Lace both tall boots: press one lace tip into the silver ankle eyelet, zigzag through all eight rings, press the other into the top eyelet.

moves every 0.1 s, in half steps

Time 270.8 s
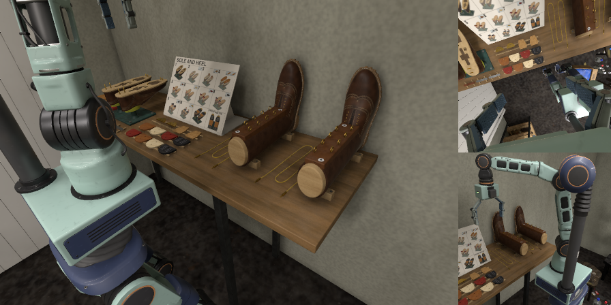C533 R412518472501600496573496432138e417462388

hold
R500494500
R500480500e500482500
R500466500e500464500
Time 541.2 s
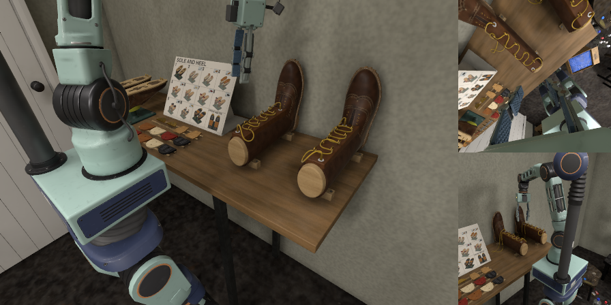C533 R503549434483598496532501405060e439456398

hold
hold
hold
R500500500
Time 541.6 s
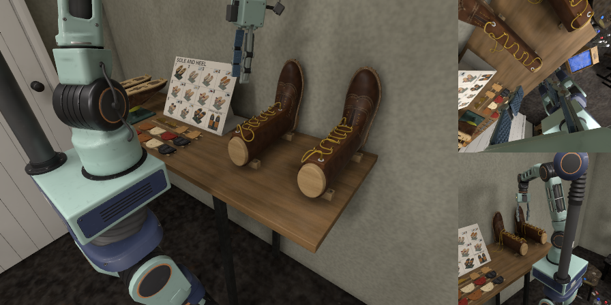C533 R503549434483598495532501405060e439456399

hold
hold
hold
hold
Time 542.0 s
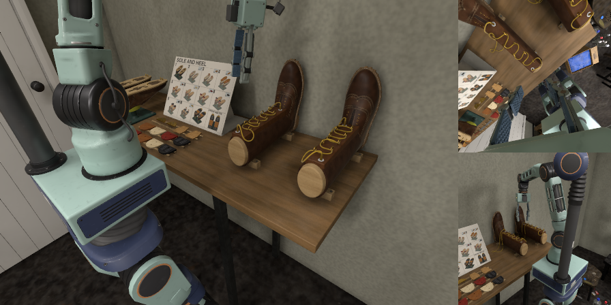C533 R503549434483598495532501405060e439456399

hold
hold
hold
hold
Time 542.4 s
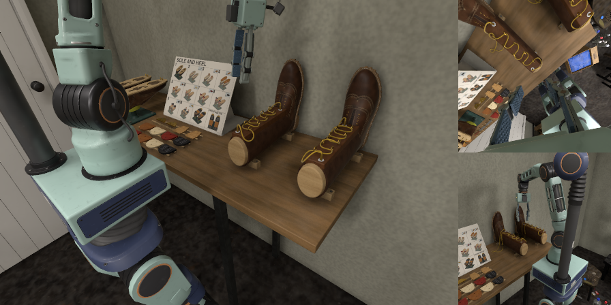C533 R503549434483598495532501405060e439456399

done
